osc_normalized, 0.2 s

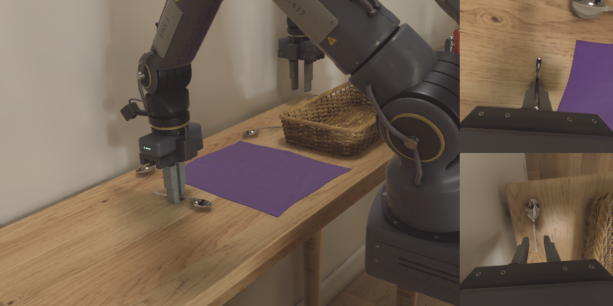R 613 -356 56, 0 0 -100, -100 1 0, 28. L 498 227 12, 0 0 -100, 4 -100 0, 6. Base. Camera -180 867 452, 60 -71 -37, -77 -63 -5

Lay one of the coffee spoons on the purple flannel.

[0.000, 0.000, 0.000, 0.000, 0.000, 0.000, 0.48, 0.002, 0.001, -0.006, 0.000, 0.000, 0.000, 0.99, 0.000, 0.000, 0.000]
